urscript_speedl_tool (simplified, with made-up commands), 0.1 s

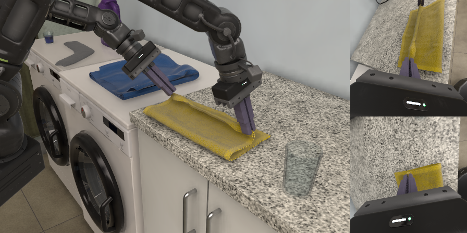R 173 413 740, 30 95 7, -72 28 -63, 4. L -19 404 954, 68 71 -17, -65 49 -58, 4. Camera 1361, 0 46 89, 100 1 0

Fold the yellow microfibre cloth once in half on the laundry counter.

right: speedl(in_tool([0.000, -0.028, 0.034, 0.00, 0.00, 0.00]), a=5)
right: rq_move(255)
left: speedl(in_tool([-0.020, -0.016, 0.036, 0.05, -0.01, 0.01]), a=5)
left: rq_move(255)
